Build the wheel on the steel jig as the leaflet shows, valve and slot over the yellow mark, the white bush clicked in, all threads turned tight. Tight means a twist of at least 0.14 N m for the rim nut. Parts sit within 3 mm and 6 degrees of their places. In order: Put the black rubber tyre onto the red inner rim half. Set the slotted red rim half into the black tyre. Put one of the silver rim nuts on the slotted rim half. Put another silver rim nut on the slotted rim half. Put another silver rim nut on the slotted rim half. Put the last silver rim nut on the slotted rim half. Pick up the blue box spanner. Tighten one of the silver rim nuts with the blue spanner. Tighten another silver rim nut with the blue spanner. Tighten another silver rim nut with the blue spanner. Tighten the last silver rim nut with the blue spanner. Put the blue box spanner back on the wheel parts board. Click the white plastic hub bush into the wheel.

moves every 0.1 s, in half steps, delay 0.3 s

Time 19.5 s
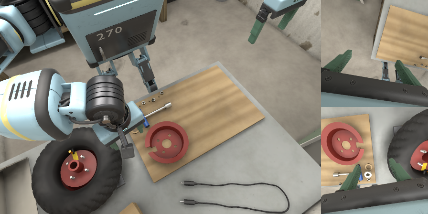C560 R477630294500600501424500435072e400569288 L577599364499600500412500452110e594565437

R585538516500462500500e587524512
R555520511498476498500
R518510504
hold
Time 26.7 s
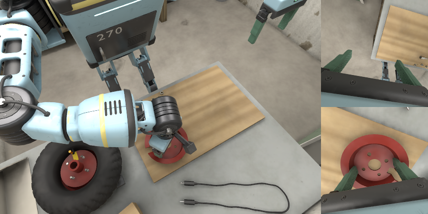C560 R499653297500600500450500414089e424583290 L577599364499600500412499452110e594566437

R473432493500510500500
R451442486500530500500
R430452478500552500500e429466491
R415462474502564500500e414470494
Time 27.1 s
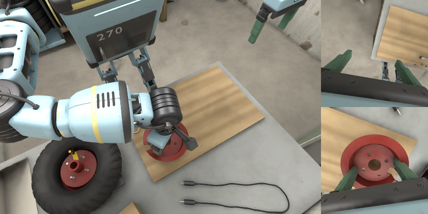C560 R497641296500600500448500414089e420575290 L577599364499600500412499452110e594565437

R407470471502566500500
R403480470500564500500
R401488470500564502500
R399494470502564502500e402494514
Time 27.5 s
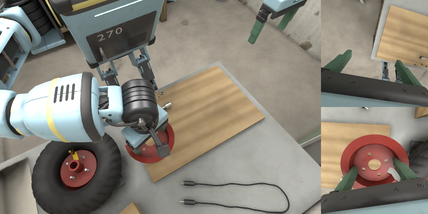C560 R482631291500600500420500440089e402569288 L577599364499600500412499452110e594565437

R399496468502564500500
R401498468500564500500
R399500470500564502500
R401498470502564500500
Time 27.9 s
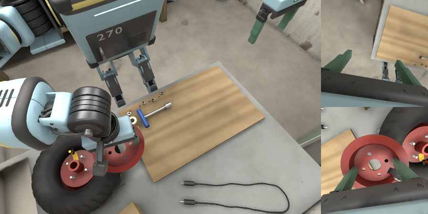C560 R460629285500600500401500484089e381568291 L577599364499600500412499452110e594565437

R409500471502560500500
R438512481500540500500
R467520490500520502500
R488516497
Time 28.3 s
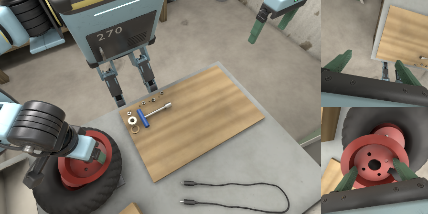C560 R439629279500600500405500532090e362572298 L577599364499600500412499452110e594565437

hold
hold
hold
hold
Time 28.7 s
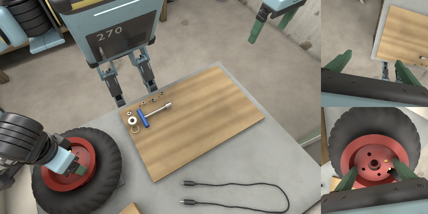C560 R432632277500600500411500545090e359573300 L577599364499600500412499452110e594565437

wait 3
R500502498498500498500
R498506498496500498500
R498512500e498496502
R500514500
R500514500
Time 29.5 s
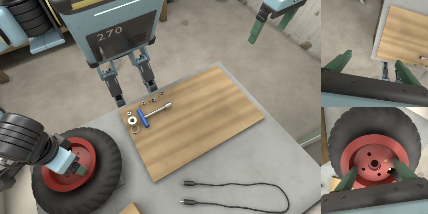C560 R432633276500600499411501545090e358574300 L577599364499600500412499452110e594565437

R500512500
R500508500
hold
hold
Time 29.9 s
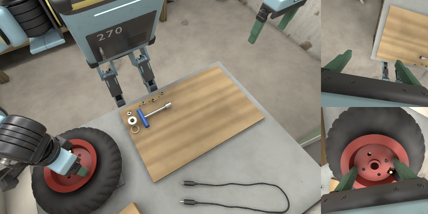C560 R432636276500600499411501545090e358574300 L577599364499600500412499452110e594565437

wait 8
R500502500
R500506500
R500512500
R500516500
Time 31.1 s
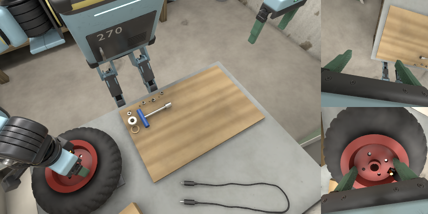C560 R432637276501600499411501545090e358574300 L577599364499600500412499452110e594565437

R500518500
R500518500
hold
R500502500
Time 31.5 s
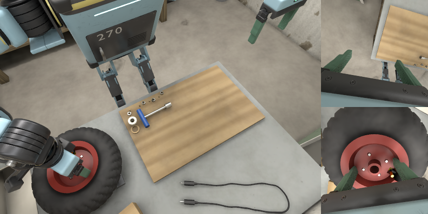C560 R432640276500600499411501545090e359575300 L577599364499600500412499452110e594565437

hold
hold
hold
R500502500498500500500
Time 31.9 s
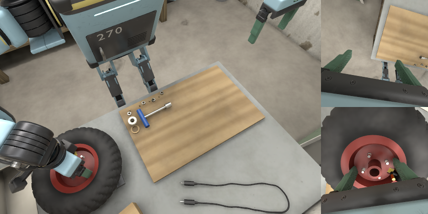C560 R432642276500600499411500545090e359576299 L577599364499600500412499452110e594565437

hold
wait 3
R500502500500500500490
R500502500500500500490
R500502500498500500490
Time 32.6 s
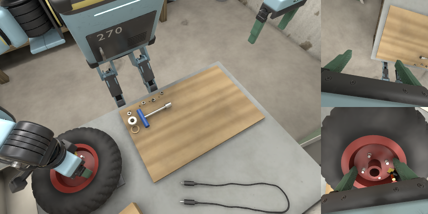C560 R432642276500600499411501545090e359576299 L577599364499600500412499452110e594565437

R500502500498500500496
hold
R500474500
R500438500502500498500
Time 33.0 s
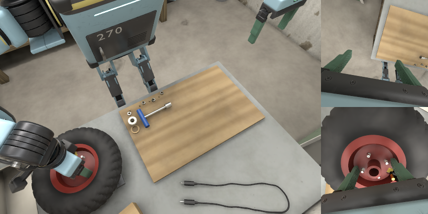C560 R432642276500600498411500545076e359576299 L577599364499600500412499452110e594565437

R512432518502492498500
R527452542502482500500
R543476565502470502500e524478487
R551492579500462500500
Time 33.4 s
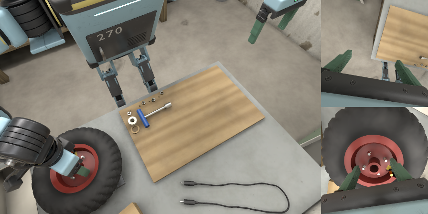C560 R432634276501600499410501544076e359573300 L577599364499600500412499452110e594565437

R556502587500460500500
R556508587500460500460
R554518585500460500460
R553526583502458500460e569494476
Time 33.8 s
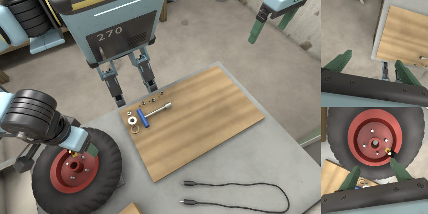C560 R442629291500600499402501522076e366570296 L577599364499600500412500452110e594565437

R553536581502458500464
R551544579502458498500
R549554578502460498500
R548552574500460498500
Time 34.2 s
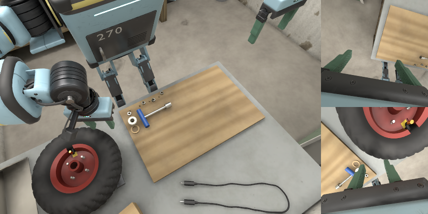C560 R453633309500600499400500492033e381569291 L577599364499600500412500452110e594564437

R534538552500472500500e568514490
R513516524500488500500
hold
R498496498500500498500
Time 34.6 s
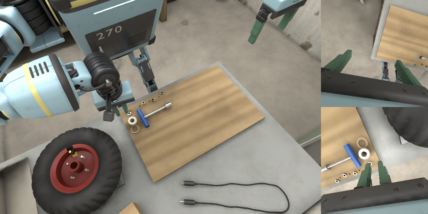C560 R464644325500600500407500463018e399574288 L577599364499600500412500452110e594565437

hold
R500502500
R502512500500520500500
R502528500502546502500
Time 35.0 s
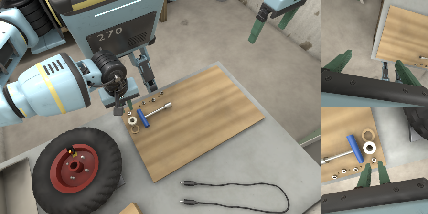C560 R464645326501600500408501461018e399574288 L576599364499600500412499452110e594566437

R502536498502556502500
R502534498500550500500
R500526500500532500500
R500520500
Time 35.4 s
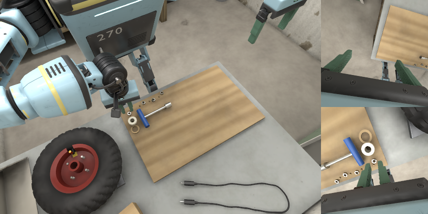C560 R465649326500600500402500481018e400578287 L577599364499600500412499452110e594566436

R500512498
R500506500500500500482
hold
hold
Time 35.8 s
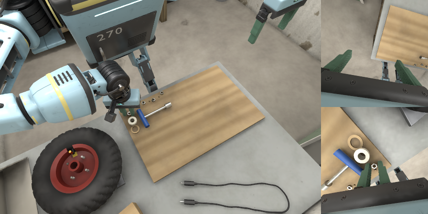C560 R465654326500600500400500500018e401581287 L577599364499600500412499452110e594566436

hold
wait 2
R498474498e494480501
R493444489e478460501
R480432467e451456504
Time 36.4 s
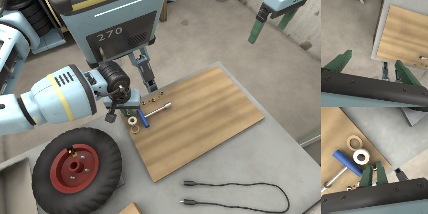C560 R465654326500600500400500501012e401581287 L577599364499600500412499452110e594566436

R466438448500498500500e430464510
R456444432
R453446424498498500500
R451456422
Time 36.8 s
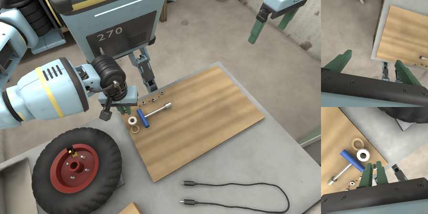C560 R462644321500600500400500500012e391573288 L577599364499600500412499452110e594566437

R449462417
R448476415
R448484413
R448492409498498502500e453502521
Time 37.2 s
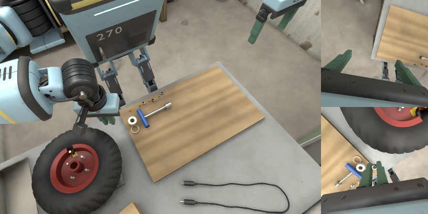C560 R452633305501600500400501499012e373570293 L577599364499600500412499452110e594565437

R449498407e464504518
R449500407e468504516
R450504411
R462518431
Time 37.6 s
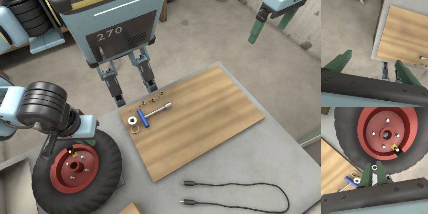C560 R440630286500600500400500498012e363572298 L577599364499600500412499452110e594566437

R475536457
R488538478
R497532494
R500518500
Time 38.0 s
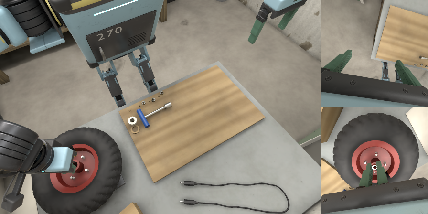C560 R431632270500600501400500498012e360574299 L577599364499600500412500452110e594565437

R500506502
hold
hold
R502502500500498500500
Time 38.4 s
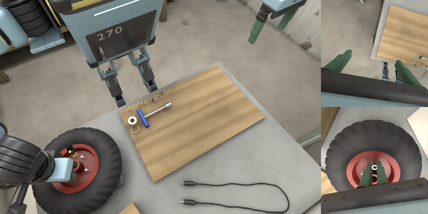C560 R430638268500600500400500498012e359575299 L577599364499600500412499452110e594565437

R502506502
R502510502
R500512500
R500512500
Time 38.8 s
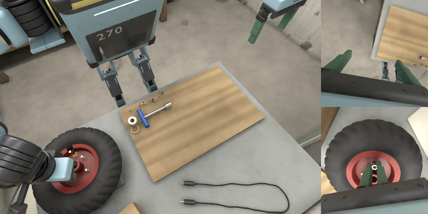C560 R430638269500600500400500497012e360576299 L577599364499600500412499452110e594565437

R500514500500506498500
R500508500500530498500
R500502502500558500500
R500502502502572500500e500492500
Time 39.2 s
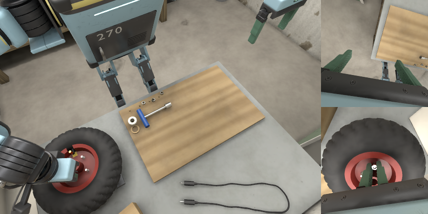C560 R430641268500600500400500499012e360577299 L577599364499600500412499452110e594565437

R500502502502576500500
R500502502502576500500
R502502502502572498500
R502502502502546498500
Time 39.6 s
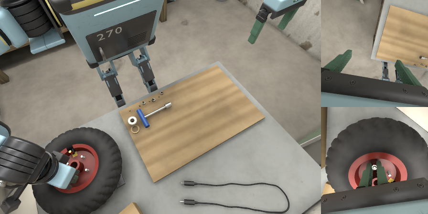C560 R430641268500600499411500545012e360576299 L577599364499600500412499452110e594566437

hold
R502502502500502500500
hold
hold
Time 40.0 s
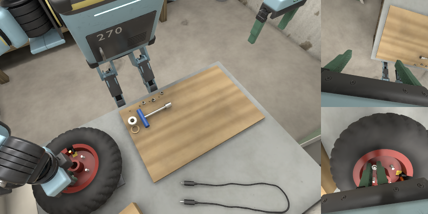C560 R430641269500600500431500572012e360576299 L577599364499600500412499452110e594565437

R502502500500500500510
R502502500500500500506
R500494500
R500464500
R502434504500496500500
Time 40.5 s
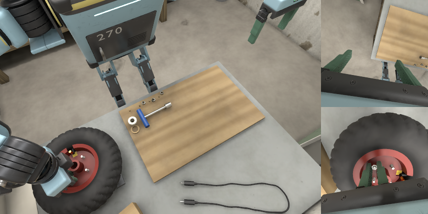C560 R430641269500600499431500573022e360576299 L577599364499600500412499452110e594566437

R519440526500474500500
R536464551500450500500e515478494
R552484571500432500500
R559494582500422500500
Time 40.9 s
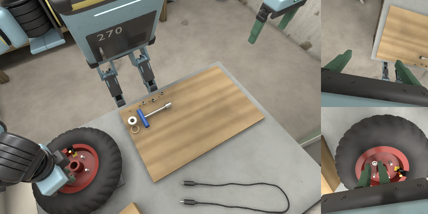C560 R430632269500600499429501570018e360574299 L577599364499600500412499452110e594565437

R560504586500418500500
R560506586500416500500e549492478
R560508586500418500500e559490477
R560512586500418500500e567496476
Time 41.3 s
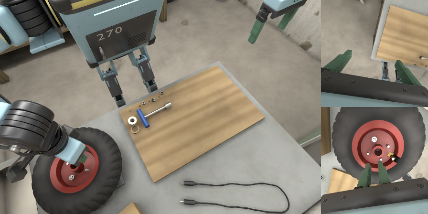C560 R442629285500600499403500526018e367571296 L577599364499600500412500452110e594565437

R559518584502418500500e575502477
R557524581502418500500e579504479
R559526582500418498500
R557532581500418498500
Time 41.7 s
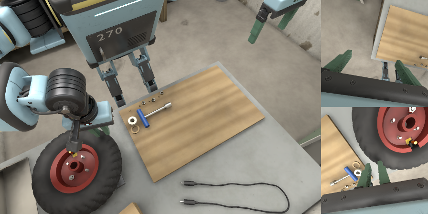C560 R455632303500600499406500465018e381570291 L577599364499600500412499452110e594566436

R555536579500418500500
R557536579500418498500e605516500
R557536581500418498500
R554532575500424498500
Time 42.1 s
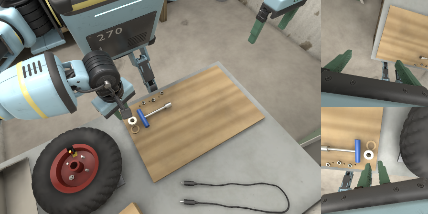C560 R467638320500600500444500417018e401573288 L577599364499600500412500452110e594566436

R533520548500452500500
hold
R500500500
hold
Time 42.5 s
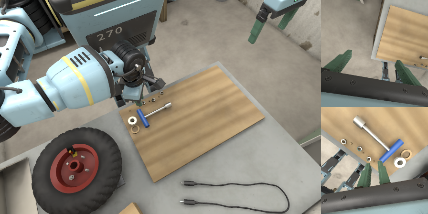C560 R479645337500600500498500400018e420577289 L577599364499600500412500452110e594566437

R500504500
R498518500
R494532499
R494534499
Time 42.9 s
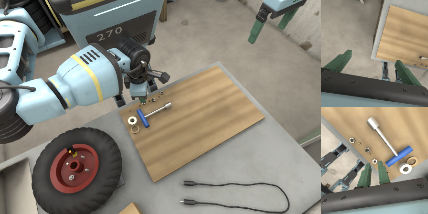C560 R479645337500600500501500400018e420577290 L576599364499600500412500452110e594565437

R496530500500500498500
R498524500
R500518500
R500510500
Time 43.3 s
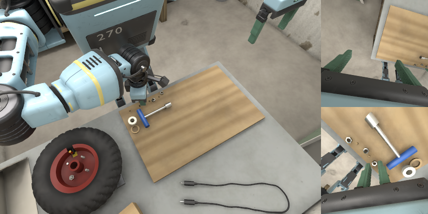C560 R478651337500600500500500400018e420581289 L577599364499600500412499452110e594565437

R500504500
R500504500500502500482
hold
R500504502502500500500
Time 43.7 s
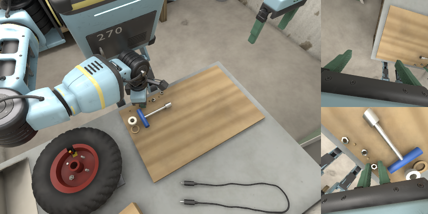C560 R478654337501600500500500400018e419583289 L577599364499600500412499452110e594565437

hold
hold
hold
R496476498e494478499
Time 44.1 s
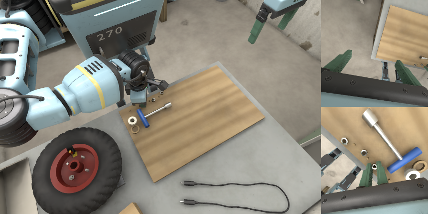C560 R478654337501600500500500400012e419583289 L577599364499600500412499452110e594565437

R491450491
R476440467
R458450445
R448458429
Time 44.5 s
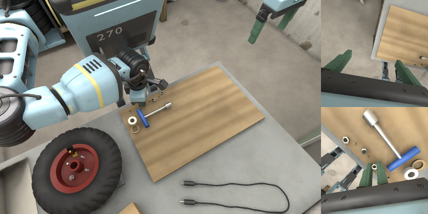C560 R477649336501600501500501400012e418579289 L577599364499600500412499452110e594566437

R443462423498500502500
R441462420
R441462422e402482512
R439468422e405482519
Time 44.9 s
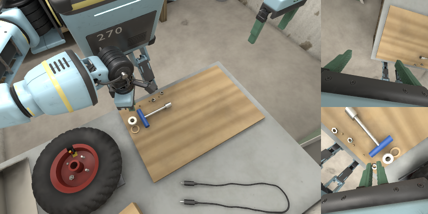C560 R467640322501600501500501400012e398573288 L577599364499600500412499452110e594566437

R435474424
R433478423498502500500
R430486425
R428490427
